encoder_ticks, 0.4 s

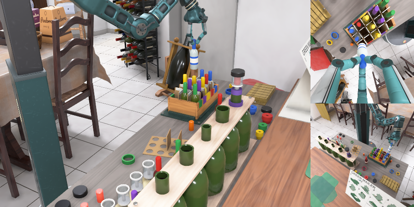R joints -6 47 79 -25 -94 -148, 638 12 292, -1 0 -100, -82 57 1, 11, tips 0 -12 152, 13 7 151, -13 7 151. Torso joints 690. Base. Camera -242 -1294 751, 41 80 -44, 88 -47 -4
1980,2582,2952,1765,978,360,11,0,-12,152,13,7,151,-13,7,151,690,0,0,2048

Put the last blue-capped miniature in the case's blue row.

1982,2548,2946,1778,1027,360,10,0,8,140,-14,-7,131,14,-8,131,690,0,0,2048
